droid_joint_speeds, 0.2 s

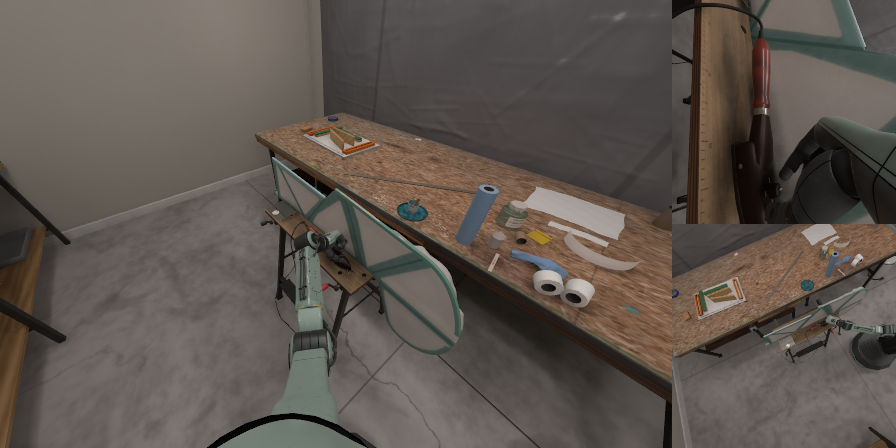R joints 24 34 68 -38 -67 11, 677 -411 806, -25 -44 -86, 77 -63 10, 18, tips 19 30 149, 20 82 150, 8 52 90, -13 49 80. Torso joints 568. Base. Head -31 40. Camera 103 -44 1558, 65 -39 -65, -52 -86 0

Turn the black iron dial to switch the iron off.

[0.00, 0.00, 0.00, 0.00, 0.00, 0.00, 0.87, -0.002, 0.014, 0.002, 0.002, -0.016, 0.000, 0.000, 0.000, 0.000, 0.000, 0.000, 0.000, 0.000, 0.000, 0.000, 0.00, 0.00, 0.00]
